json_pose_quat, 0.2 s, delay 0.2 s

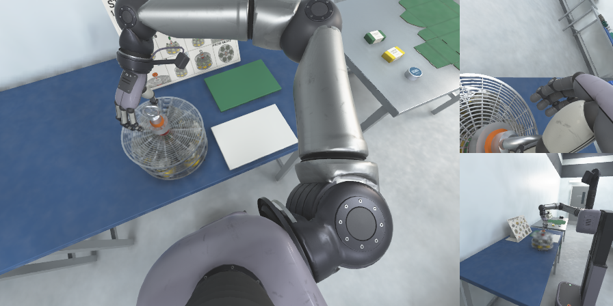R 427 50 240, 0 -1 -100, -58 81 -1, 55, tips 7 4 104, 18 71 105, 4 71 105, -11 72 103. Base. Head -24 67. Camera 105 -25 644, 35 -16 -92, -41 -91 0
{"arm": {"position": [0.427, 0.050, 0.240], "rotation": [0.000, 0.306, -0.952, 0.005], "gripper": 0.055, "thumb": [0.007, 0.004, 0.104], "index": [0.018, 0.071, 0.105], "middle": [0.004, 0.071, 0.105], "ring": [-0.011, 0.072, 0.103]}, "base": [0.000, 0.000, 0.000], "head": [-0.418, 1.171]}

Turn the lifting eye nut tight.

{"arm": {"position": [0.435, 0.041, 0.241], "rotation": [0.001, 0.315, -0.949, 0.005], "gripper": 0.053, "thumb": [0.016, 0.006, 0.105], "middle": [0.004, 0.072, 0.105], "ring": [-0.010, 0.071, 0.103]}}
